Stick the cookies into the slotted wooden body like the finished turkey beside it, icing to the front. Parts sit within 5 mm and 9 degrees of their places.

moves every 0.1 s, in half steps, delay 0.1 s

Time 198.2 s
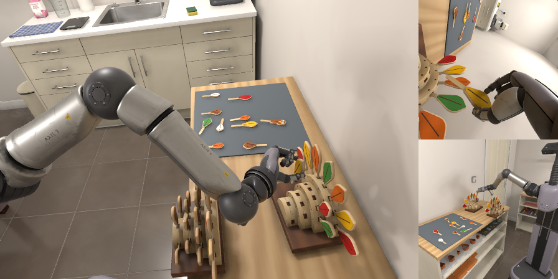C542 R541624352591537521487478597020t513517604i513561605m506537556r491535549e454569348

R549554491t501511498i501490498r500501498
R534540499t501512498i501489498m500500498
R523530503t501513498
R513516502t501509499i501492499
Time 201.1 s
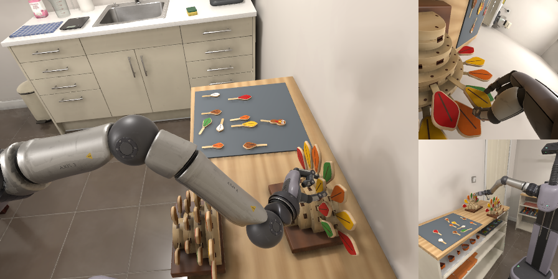C542 R550637351592533520487477597020t512517604i513561605m506538555r491535550e458581341

R498528508
R496530507
R496524507
R496516504t500504499i500496499m500500501
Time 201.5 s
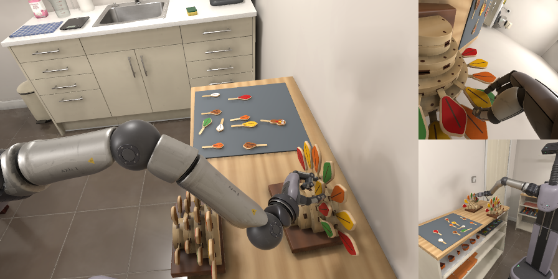C542 R550641352592533520487477597020t513517604i513561605m506538555r491535550e459584339

Rt500501500i500498500
R497502501t500499500i500501500m500500499
Rt500498500i500502500m500500499
Rt501500500i500501500
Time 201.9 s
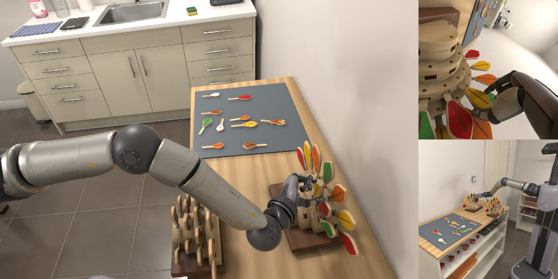C542 R550643353592533520487477597022t512515604i512562605m506538555r491535550e459585339

Rt500499500i500502500
R498498499t500498500
hold
hold
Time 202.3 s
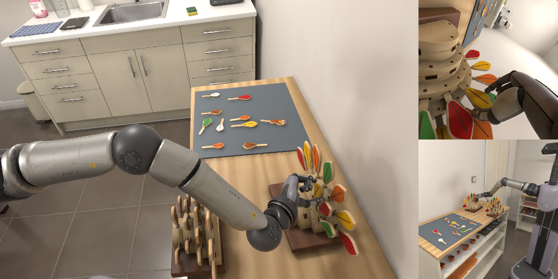C542 R550643353592533520487477597023t512515604i512564605m506537555r491535550e459585339

R496494498t500498500
R496490496
R487486494t500497500
R479478494
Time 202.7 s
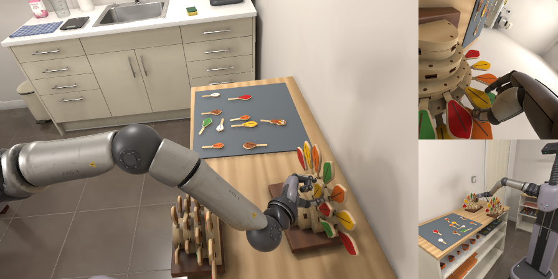C542 R550642352592533520487477597024t512514604i512564605m506537555r491535550e459584339

R477462497
R479446503t500501500i500501500m500500502r500500501e489454521
R478426513500500500500m500499504r500499503
R473410527501500503500t500499500i500503500m500500505r500499504
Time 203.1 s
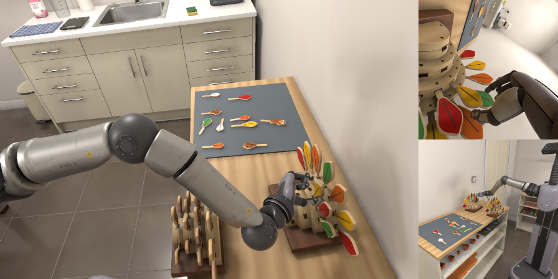C542 R547637352592533520487477597026t512512604i512564605m506537556r491535550e457577343

R462410553498500513500m500500505r500499504
R454420578495500524500m500500504r500500503
R447446601491500536500
R443470613488498546500
